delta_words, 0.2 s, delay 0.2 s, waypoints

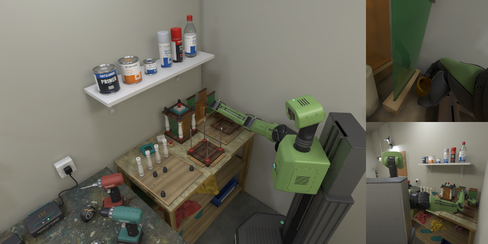R 232 1035 1530, -12 95 28, 66 -13 74, 62, tips 15 8 124, 24 85 126, 6 85 125, -10 40 66. Base. Camera 1067, -3 58 81, 100 5 0

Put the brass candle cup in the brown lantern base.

R up 1 tipaway 0 close 12t500506500i500496500m500495500r500500500 B500500500
